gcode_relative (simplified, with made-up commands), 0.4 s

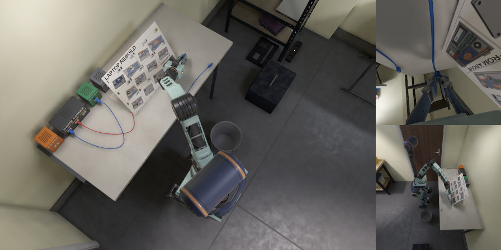R 465 -486 82, 16 -85 -50, 98 19 0, 9. Base. Camera -42 269 1501, 18 -28 -94, -85 -53 0

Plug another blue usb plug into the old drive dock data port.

G91 G1 X3.5 Y93.7 Z0.6 A0.9 B-2.3 C-2.9 S0.4
